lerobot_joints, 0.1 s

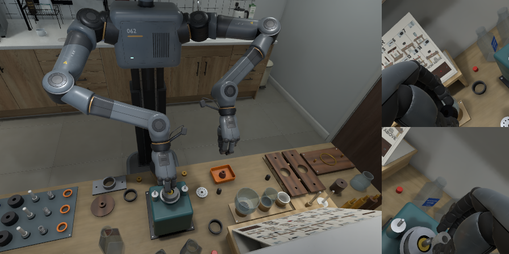R joints 60 34 -79 95 29 -69 84, 610 4 242, -1 -1 -100, 100 2 -1, 15, tips 17 30 123, 25 61 125, 6 62 124, -14 43 56. L joints 64 86 -93 130 29 -50 88, 529 231 294, 1 0 -100, -100 -2 -1, 17, tips 17 -28 124, 25 -61 124, 6 -62 125, -14 -43 56. Torso joints 812. Base. Camera 1033 -77 915, -70 23 -68, 24 97 8
{"right_j1.pos": 60.1, "right_j2.pos": 34.5, "right_j3.pos": -79.2, "right_j4.pos": 94.6, "right_j5.pos": 29.2, "right_j6.pos": -69.1, "right_j7.pos": 83.5, "right_grip.pos": 16, "right_thumb_x.pos": 17.0, "right_thumb_y.pos": 30.0, "right_thumb_z.pos": 123.4, "right_index_x.pos": 24.8, "right_index_y.pos": 61.1, "right_index_z.pos": 124.8, "right_middle_x.pos": 5.6, "right_middle_y.pos": 61.9, "right_middle_z.pos": 124.0, "right_ring_x.pos": -13.6, "right_ring_y.pos": 43.3, "right_ring_z.pos": 56.1, "left_j1.pos": 64.3, "left_j2.pos": 85.8, "left_j3.pos": -93.0, "left_j4.pos": 129.6, "left_j5.pos": 29.2, "left_j6.pos": -50.5, "left_j7.pos": 88.4, "left_grip.pos": 18, "left_thumb_x.pos": 17.3, "left_thumb_y.pos": -28.3, "left_thumb_z.pos": 123.9, "left_index_x.pos": 24.8, "left_index_y.pos": -61.4, "left_index_z.pos": 124.2, "left_middle_x.pos": 5.6, "left_middle_y.pos": -61.9, "left_middle_z.pos": 124.6, "left_ring_x.pos": -13.5, "left_ring_y.pos": -42.7, "left_ring_z.pos": 56.2, "t1.pos": 812.4, "forward.pos": 0.0, "left.pos": 0.0, "turn_left.pos": 0.0}

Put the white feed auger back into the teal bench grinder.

{"right_j1.pos": 60.4, "right_j2.pos": 33.0, "right_j3.pos": -79.2, "right_j4.pos": 93.0, "right_j5.pos": 29.0, "right_j6.pos": -68.9, "right_j7.pos": 83.6, "right_grip.pos": 0, "right_thumb_x.pos": 18.6, "right_thumb_y.pos": 40.6, "right_thumb_z.pos": 120.6, "right_index_x.pos": 24.8, "right_index_y.pos": 55.2, "right_index_z.pos": 123.1, "right_middle_x.pos": 5.6, "right_middle_y.pos": 58.2, "right_middle_z.pos": 122.5, "right_ring_x.pos": -13.4, "right_ring_y.pos": 43.3, "right_ring_z.pos": 56.1, "left_j1.pos": 64.3, "left_j2.pos": 85.8, "left_j3.pos": -93.0, "left_j4.pos": 129.7, "left_j5.pos": 29.2, "left_j6.pos": -50.6, "left_j7.pos": 88.5, "left_grip.pos": 2, "left_thumb_x.pos": 17.8, "left_thumb_y.pos": -41.8, "left_thumb_z.pos": 120.2, "left_index_x.pos": 24.8, "left_index_y.pos": -56.8, "left_index_z.pos": 123.4, "left_middle_x.pos": 5.6, "left_middle_y.pos": -53.3, "left_middle_z.pos": 120.9, "left_ring_x.pos": -13.4, "left_ring_y.pos": -42.1, "left_ring_z.pos": 56.7, "t1.pos": 812.3, "forward.pos": 0.0, "left.pos": 0.0, "turn_left.pos": 0.0}
